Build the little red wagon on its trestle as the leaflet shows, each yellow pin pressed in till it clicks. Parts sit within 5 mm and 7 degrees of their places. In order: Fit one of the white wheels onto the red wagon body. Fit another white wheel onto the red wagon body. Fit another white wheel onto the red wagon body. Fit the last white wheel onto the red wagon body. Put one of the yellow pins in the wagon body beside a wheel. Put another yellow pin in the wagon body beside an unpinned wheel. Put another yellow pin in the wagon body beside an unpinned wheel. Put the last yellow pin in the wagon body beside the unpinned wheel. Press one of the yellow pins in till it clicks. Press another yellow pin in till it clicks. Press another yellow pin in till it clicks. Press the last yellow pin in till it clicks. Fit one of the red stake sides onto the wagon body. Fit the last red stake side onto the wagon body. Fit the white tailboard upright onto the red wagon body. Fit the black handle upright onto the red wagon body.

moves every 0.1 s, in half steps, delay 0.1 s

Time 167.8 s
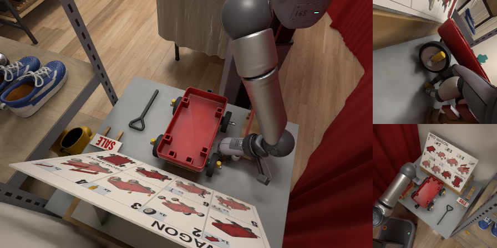C559 R528663309497600504407496536002t513529604i513550605m505536557r491534551e526561337

hold
R502496501m500500498r500501498
R502492501
R502480501
R502468499m500501499r500501498
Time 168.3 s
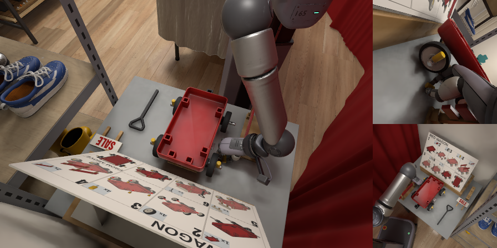C559 R528662308497600504407496536002t513529604i513550605m506537554r491535549e526561337

R503458497
R503452497
R505444497
R504438499
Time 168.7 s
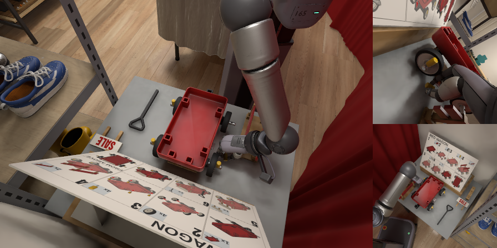C559 R528656308497600504407496536003t513529604i513550605m506538553r491536547e525557338

R504430499500498500500
R505426497500496500500
R508434494500488500500
R516450488500476500500
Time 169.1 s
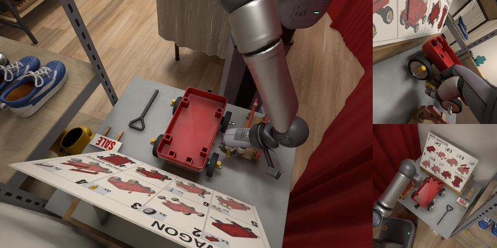C559 R529646307497600504406496535003t513529604i513550605m506538553r491536547e523550341

R521470483500466500500
R527484477500458500500
R528494475500454500500
R528498473500452500500
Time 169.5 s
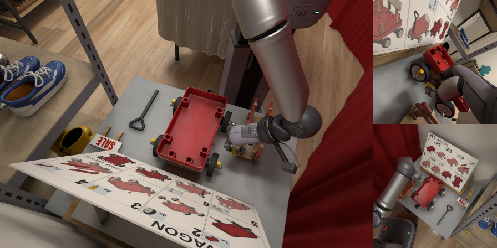C559 R532639304497600503402496519003t513529604i513550605m506538553r491536547e524545342

R530500473500452500500
R530504473499452502500
R530514473499452502500
R530524473500452500500
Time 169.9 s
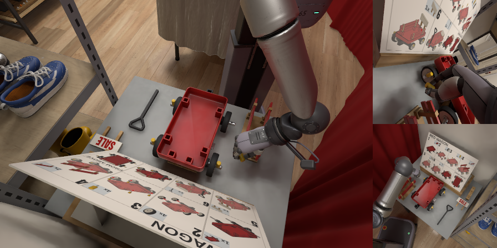C559 R536639300496600502401496491003t513529604i513550605m506538553r491536547e526544342

R530532473500452500500
R528538473500452500500
R528542475498452499500
R530542473498452499500
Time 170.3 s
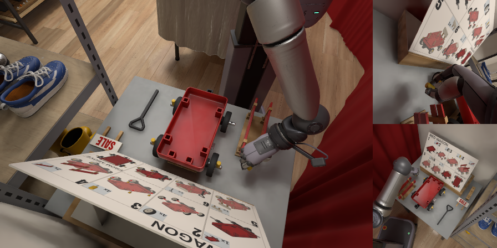C559 R541644295495600501407496463003t513529604i513550605m506538553r491536547e529547340

R530544475498450499500
R530542473500450500500
R528542475500452500500
R527540477500456500500
